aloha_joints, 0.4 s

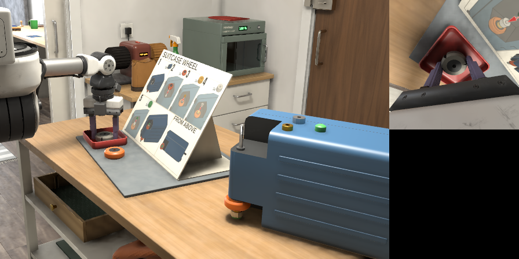R joints -85 89 94 76 91 86 -38, 660 442 29, 1 0 -100, 72 -69 0, 56. Torso joints 687. Camera 17 -795 519, 59 74 -32, 78 -62 2
[-1.478, 1.546, 1.632, 1.332, 1.581, 1.500, -0.660, 0.51, 0.687]

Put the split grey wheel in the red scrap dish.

[-1.476, 1.543, 1.634, 1.329, 1.582, 1.498, -0.659, 0.65, 0.687]
